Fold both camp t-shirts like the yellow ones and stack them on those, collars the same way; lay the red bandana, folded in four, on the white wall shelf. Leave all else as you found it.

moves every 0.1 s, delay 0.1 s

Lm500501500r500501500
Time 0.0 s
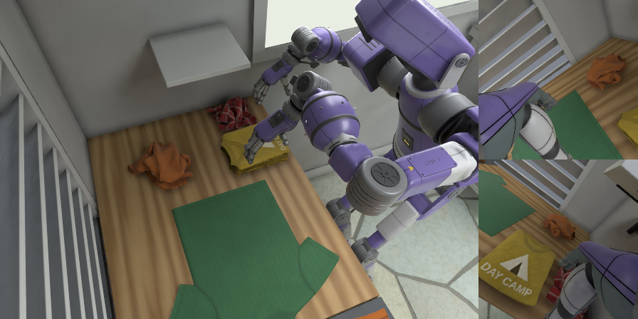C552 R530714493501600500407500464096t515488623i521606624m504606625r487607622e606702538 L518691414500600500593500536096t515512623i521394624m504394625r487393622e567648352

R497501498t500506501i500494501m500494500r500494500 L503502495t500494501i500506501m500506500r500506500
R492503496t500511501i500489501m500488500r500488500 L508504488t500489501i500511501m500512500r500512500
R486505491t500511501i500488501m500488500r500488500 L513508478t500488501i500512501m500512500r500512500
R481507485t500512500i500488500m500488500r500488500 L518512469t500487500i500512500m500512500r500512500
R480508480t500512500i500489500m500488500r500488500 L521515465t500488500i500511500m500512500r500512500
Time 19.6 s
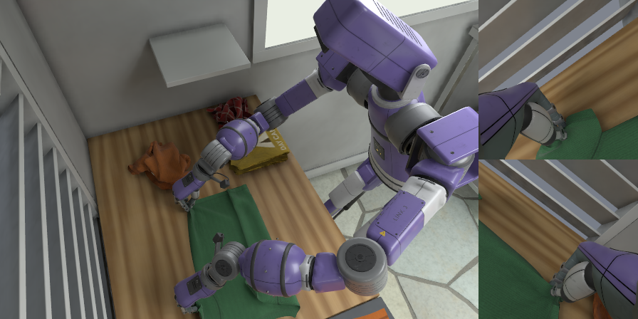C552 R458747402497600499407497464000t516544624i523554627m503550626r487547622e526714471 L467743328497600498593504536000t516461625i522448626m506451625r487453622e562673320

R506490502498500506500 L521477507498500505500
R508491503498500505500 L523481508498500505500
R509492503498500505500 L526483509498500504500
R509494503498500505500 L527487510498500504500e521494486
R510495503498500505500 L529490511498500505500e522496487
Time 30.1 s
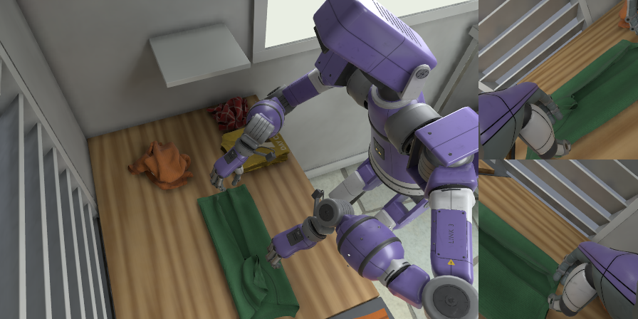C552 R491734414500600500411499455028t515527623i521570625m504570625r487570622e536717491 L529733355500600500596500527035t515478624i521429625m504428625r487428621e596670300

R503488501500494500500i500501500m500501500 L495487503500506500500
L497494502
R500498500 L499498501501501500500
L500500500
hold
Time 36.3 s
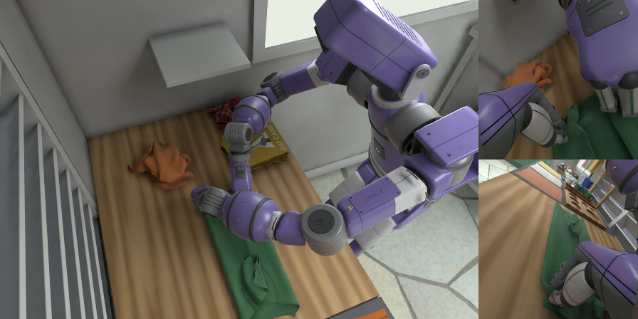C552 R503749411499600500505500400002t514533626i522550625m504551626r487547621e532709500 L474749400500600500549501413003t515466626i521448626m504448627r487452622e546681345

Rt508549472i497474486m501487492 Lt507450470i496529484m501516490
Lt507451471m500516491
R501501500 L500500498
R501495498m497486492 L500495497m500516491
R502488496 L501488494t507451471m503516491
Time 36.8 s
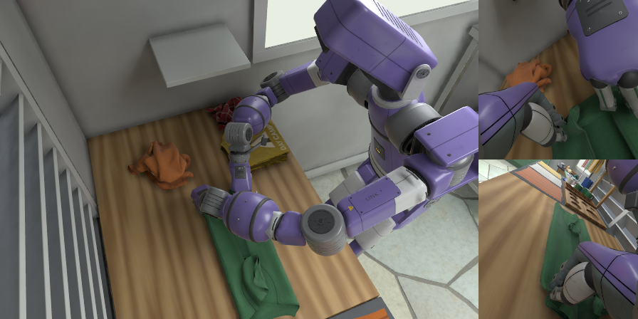C552 R503749411500600500505500400000t514538625i522550625m509552626r487547621e532709500 L474748399500600500549500413001t515464625i522449626m502448626r487453622e546680344

R503480492t508546472i497474486m498485492 L502480492
R504475489 L503474489
R505474486m502484492 L505473486
R506475485i497474485 L506475484e506482482
R507476483t509545472 L506477484
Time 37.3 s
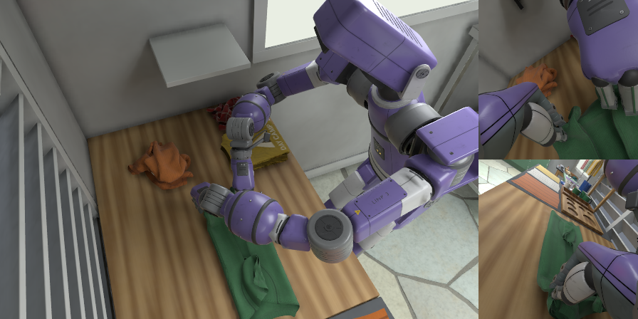C552 R505737405500600500505500400000t512540624i521549625m504552626r487547621e527707494 L476737394500600500549500413001t515463625i522448626m503447626r487453622e549673335

R507478483 L506478483
R506484486 L505484486
R504490490 L503490490
R501495496 L502495495
hold
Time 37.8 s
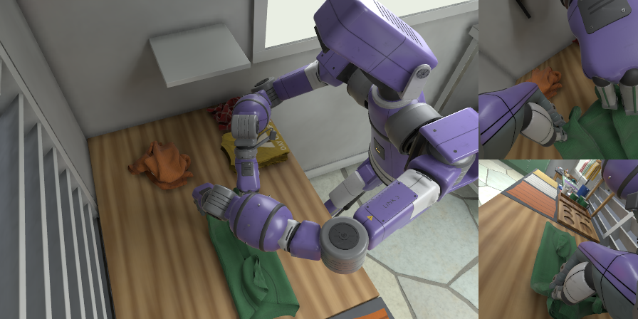C552 R508728398500600501505501400000t512540624i521549625m504552626r487547621e523706488 L478728387500600500549500413001t515463625i522448626m503447626r487453622e552668329

R500500500
hold
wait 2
R502495495 L501496496
R504490490 L503490490
R506486484501500500500 L506485483501500501500
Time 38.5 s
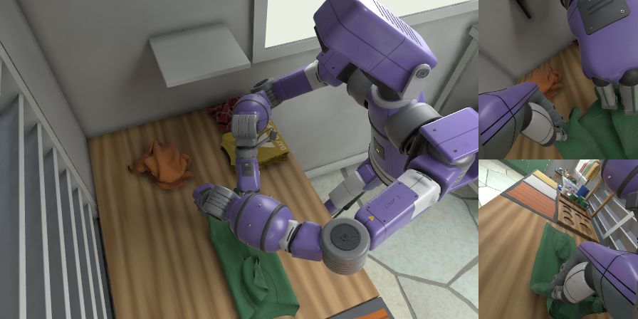C552 R509726397500600500505500400000t512540624i521549625m504552626r487547621e522706485 L479726385500600500549500413001t515463625i522448626m503447626r487453622e553667328

R508483479502500500500 L509483479502501501500
R509482475502500500500 L510482475502501501500
R509483474502500500500 L509483474502500501500e516492482
R510486473503500500500 L510487474502500501500e516495483
R510489472503500500500 L510489473503500501500e518498483
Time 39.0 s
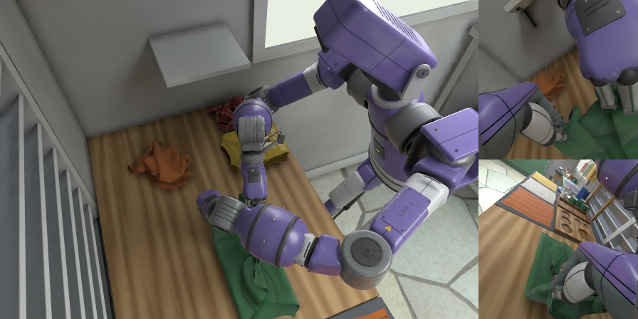C552 R513717385500600504505504400000t512540624i521549625m504552626r487547621e516703469 L483717373497600503549504413001t515463625i522448626m503447626r487453622e562664318

R511492471503500500500 L511493471503500501500e519501484
R511496470503500501500 L511496470503500501500e520503485
R510500470504500501500 L511501470504500502500e520506486
R510505471504500500500 L511505470504500502500e520508488
R511507470504500500500 L511508470504500502500e518510490
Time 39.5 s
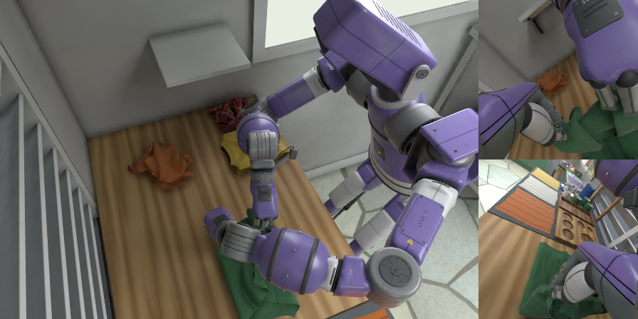C552 R518715370499599510505510401000t512541624i521549625m504552626r487547621e515700454 L489715359495599509548510413001t515463625i522448626m503447627r487453622e570666311

R511510471504500501500 L510511471504500502500e516510492
R510513472505500501500 L510513472504500502500e516510493
R509514472505500500500 L510513473505500502500e515510494
R509515473505500500500e507491473 L510516473505500502500
R509516474505500501500e503485476 L509517473504500503500
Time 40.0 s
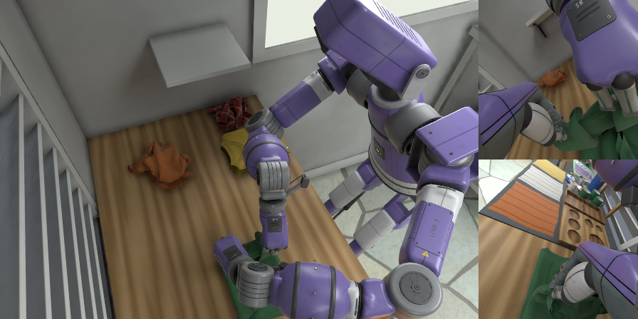C552 R523721355499598520506520402000t512541624i521549625m504552626r487547621e518697437 L494721344491598517548520414000t515463625i522448626m503447627r487453622e580671307

R509518475505500501500e501480477 L508518475504500503500
R508520476505500500500e502480477 L509520476505500503500
R507521478504500500500e505481477 L508522478505500503500
R507524480505500500500e508483477 L507524480504500502500
R506525481505500501500e511485476 L505525482504500502500
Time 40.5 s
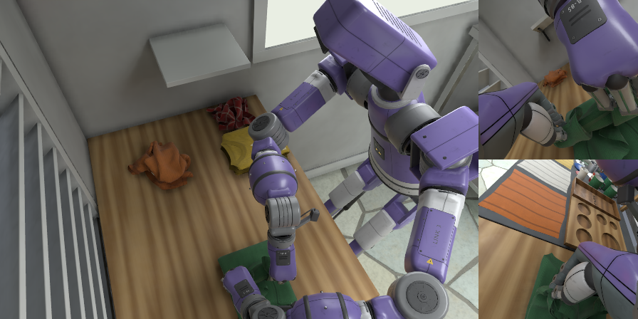C552 R528731342499595530505530405000t512541624i521549625m504552626r487547621e520687424 L499731330485595526546530417000t515463625i522448626m503447627r487453622e585678306

R505525483504500501500e514488477 L506526483504500502500
R504520487503500500500e513491482 L504521487503500502500
R503515492502500500500e511496487 L503515492502500501500
R501508496 L502509496m502517490
hold
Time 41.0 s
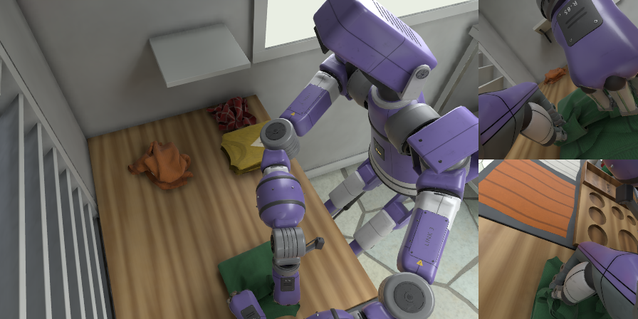C552 R530743334498593538505538407000t512541624i521549625m504553626r487547621e528681412 L501743322482593533545537419000t515463625i522448626m503447627r487453622e582685310

hold
hold
hold
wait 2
R499497502499501500500 L498495504499500500500
R499492505497501500500 L497490509497500499500
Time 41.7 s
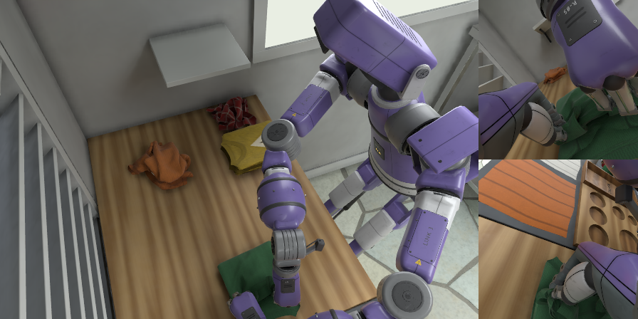C552 R531743334498593537505537407000t512541624i521549625m504553626r487547621e527681412 L501743323482593532545537419000t515463625i522448626m505447627r487453622e583685309

R498487509495500500500 L495485514496500498500
R496484512494500499500 L494480518495500497500
R496483514495500499500 L494479520495500497500
R496484514496500499500e482492521 L493480522496500498500
R496487515496500500500e482487520 L493482522497500498500
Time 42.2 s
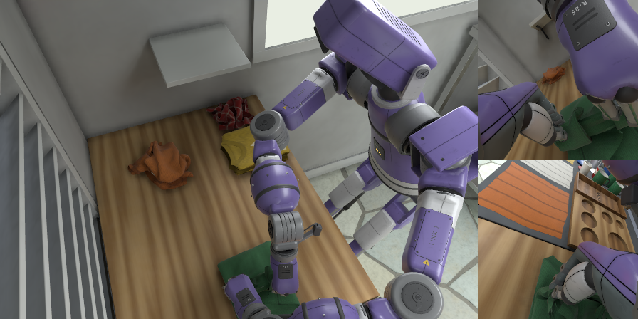C552 R529736339498596528505528404000t512541624i521549625m504552626r487547621e517680423 L499734331486596524547528416000t515463625i522448626m505447627r487453622e584679307

R495488515497500500500e484490520 L493482522498500499500
R496491513498500499500e490496514 L494487518499500499500
R497494509 L496492512
R500499501501500500500 L498498503
R502505494503500500500 L502506495502500501500
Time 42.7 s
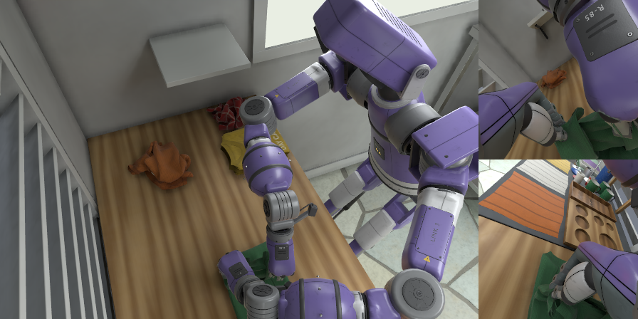C552 R527731345499597524505524403000t512541624i521549625m504552626r487547621e512677430 L496727340488597522547525415000t515463625i522448626m505447627r487453622e582676306

R504509488504500500500 L504512488503500502500
R504512486504500500500 L505517485504500502500
R504514487504500500500 L504519487504500502500
R503515489504500501500 L503520489504500503500
R503517491504500501500 L503521490504500503500e499510504
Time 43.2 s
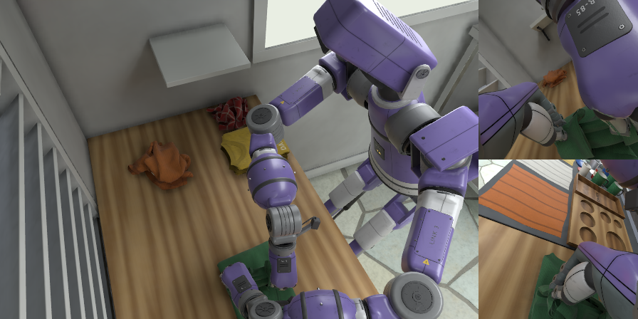C552 R529736340499595531505531405000t512541624i521549625m504552626r487547621e518678422 L497734335485595527547531417000t515463625i522448626m505447627r487453622e584680307

R502517492504500500500 L503521492503500502500
R502514494504500500500 L502518494502500501500
R501510496 L501513496502500501500
R500506498 L501507498
hold
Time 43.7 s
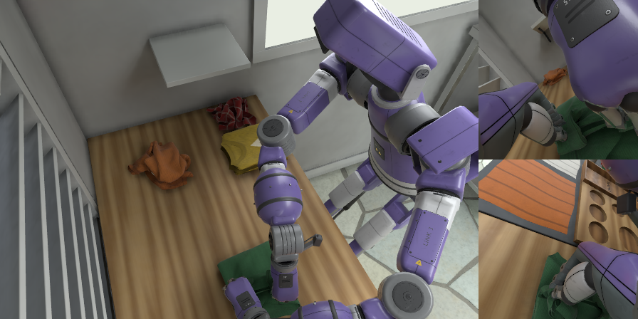C552 R530744337498593537505537407000t512541624i521549625m504553626r487547621e525681414 L498744331482593533545538419000t515463625i522448626m505447627r487453622e582686310

Li495531483
hold
hold
R501500499498500500500t509544473i497474486 L500500498498500499500t506453472i495530484
R502501497496500500500t507531483i498485492m501492494r500506501 L501500496496500498500t504465482i497519491m499509494r499494501
R502501497495500500500t504503497i500508501m500508499r499518502 L501500496495500497500t501493495i499498498m499492498r499485501
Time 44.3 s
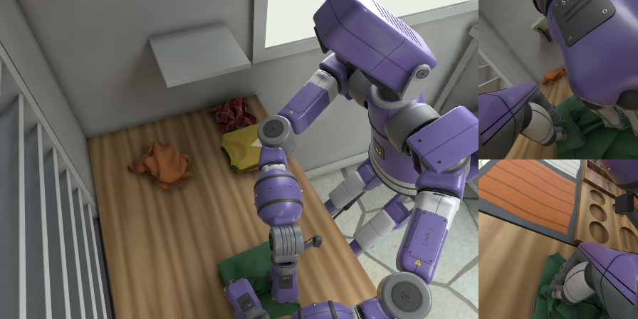C552 R530744336498593536505536407000t512541624i521549625m504553626r487547621e525681415 L499744331482593532546536419000t515463625i522448626m505447627r487453622e582686310

R502500497495500500500t503482500i500521500m500516499r499522502 L501501496495500497500t500515499i499482499m500483499r499478500
R502500497494500499500t503478501i499521501m500516499r501514499 L501500496496500498500t500519500i499481499m501484499r500484500
R502501497494500499500t501479501i499518499m500513500r501509498 L502500496496500498500t500520501i499481499m500487500r501490499
R501501497495500500500t500492500i500507499m500506500r501506499 L501500496495500497500t500508501i500493500m500495500r501495499
R501500497495500500500 L501500495495500497500t500501500i501500500m500499500
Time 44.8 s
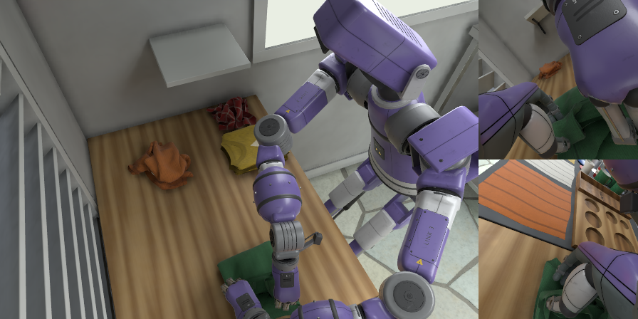C552 R531744334499597526505526403036t515521624i521573625m504572625r487570621e522683419 L500744328487597523547526416039t515480624i521425625m504427625r487429622e582683309

R502501497494500499500t500501500i500499500 L501500496496500497500i500503500
R502501497494500499500 L502501496495500497500
R502500497495500500500 L501501496495500498500
R502500497495500500500 L501500495495500498500
R503501495494500500500 L503500492496500497500
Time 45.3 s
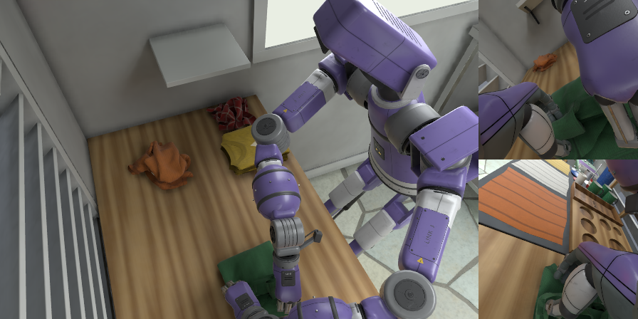C552 R532745332499599517505517402037t515521624i521573625m504573625r488573622e521685421 L500745325492599514548517414037t515479624i521427625m504427625r487427621e582681308

R503501493493500500500 L504500488496500497500
R506500489491502499500 L506500482494500497500
R508498486490504499500 L507498478493500496500
R508491487493506500500 L506491479494500496500
R507483490498508500500 L503484485496500497500e499487497
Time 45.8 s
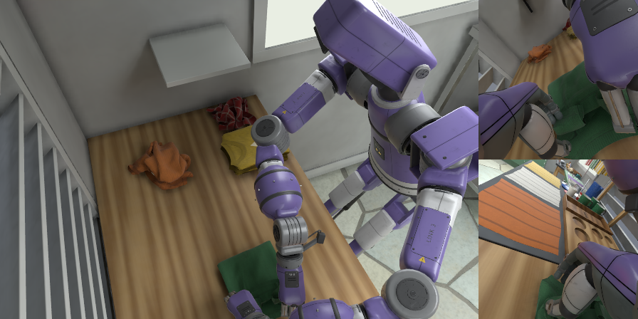C552 R534745327500600502502502400037t515521624i521572625m504573625r488573622e522689423 L503744317497600504549505413037t515479624i521427625m504427625r487427621e582678307

R504478499500511500500 L499478493497501499500e499484496
R502476508500512500500 L495477500
R499478516500510500500 L492479506500502500500
R499481519500509500500 L491481509
R499487517500507500500e490493511 L492486509500502500500
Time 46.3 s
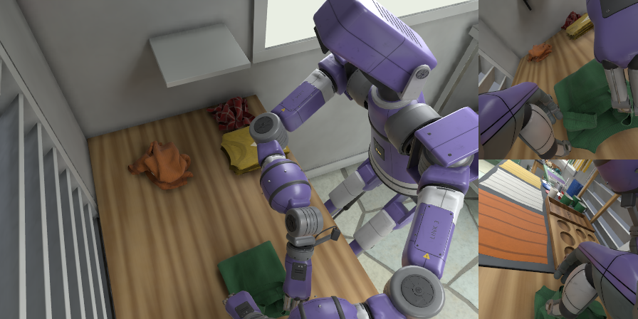C552 R536733328500600500483500401036t515521624i521572625m504573625r488573622e519686425 L502734314500600500547500412037t515479624i521428625m504427625r487427621e580672306

R499491512500504500500e491491508 L494490508
R499495507501502500500 L497495504
hold
hold
R500501500500500500500
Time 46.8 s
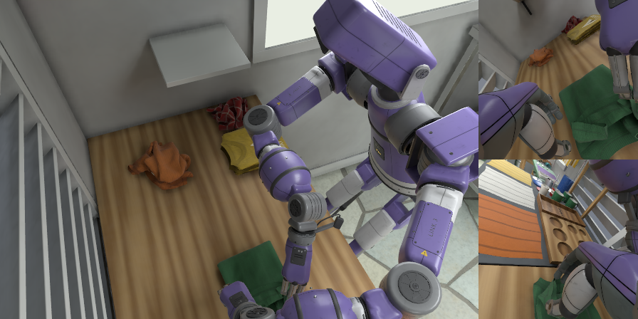C552 R536729333500600500476500403036t515521624i521572625m504573625r488573622e516684428 L500729317500600500546500411037t515479624i521428625m504427625r487427621e578670307

hold
R500500500 B500500499
B499503490
B499508473
B499513456
B499517444
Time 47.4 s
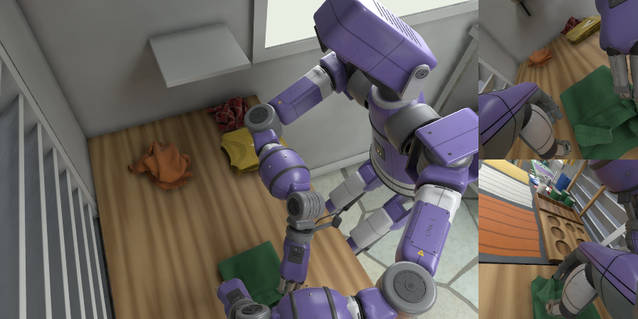C552 R533729335500600500472500404036t515521624i521572625m504573625r488573622e517684430 L497729320500600500543500410037t515479624i521428625m504427625r487427621e575670307

B499518439
B499517442
B499514453
B499509468
hold
